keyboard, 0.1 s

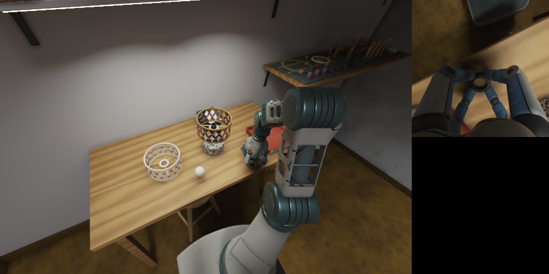R 231 681 518, -1 100 0, -71 0 70, 36, tips 0 -28 157, 27 0 157, 0 27 157, -28 0 157. Base. Head -18 45. Camera 699, 0 71 71, 100 0 0

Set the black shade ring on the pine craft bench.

> z6 thumb 0 -2 0 index 2 0 0 middle 0 2 0 ring -2 0 0
